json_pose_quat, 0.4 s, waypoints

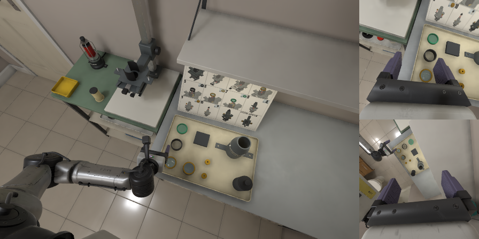R 554 18 711, 6 15 -99, 97 -23 2, 94. L 333 175 149, 76 17 -63, 21 -98 0, 74. Base. Head 24 66. Camera 214 24 817, 37 17 -91, 41 -91 0
{"right": {"position": [0.554, 0.018, 0.711], "rotation": [0.042, -0.782, -0.618, -0.070], "gripper": 0.094}, "left": {"position": [0.333, 0.175, 0.149], "rotation": [0.046, -0.896, -0.095, -0.430], "gripper": 0.074}, "base": [0.000, 0.000, 0.000], "head": [0.420, 1.152]}

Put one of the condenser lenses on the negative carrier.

{"left": {"position": [0.302, 0.113, 0.079], "rotation": [0.057, -0.889, -0.110, -0.441]}}
